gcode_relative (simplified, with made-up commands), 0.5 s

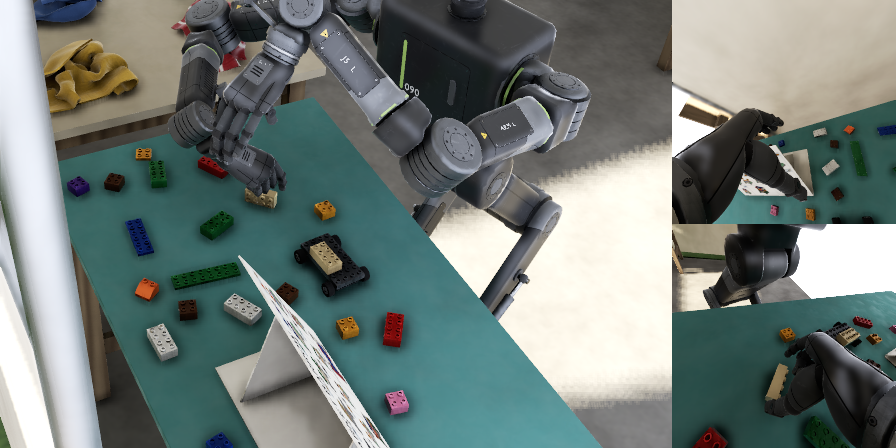R 289 -233 61, -34 -17 -92, -44 90 0, 52, tips 14 1 125, 15 93 125, 6 44 74, -10 41 66, -22 39 59. L 501 -59 397, 0 0 -100, -100 0 0, 96, tips 15 12 123, 21 -106 124, 4 -106 125, -13 -107 122, -28 -104 102. Base. Camera 1318 796 1341, -57 -45 -69, -68 73 8

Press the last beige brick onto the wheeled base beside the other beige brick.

T1 G91 G1 X1.8 Y1.7 Z-4.2 A-8.7 B17.1 C-1.1 S52.0
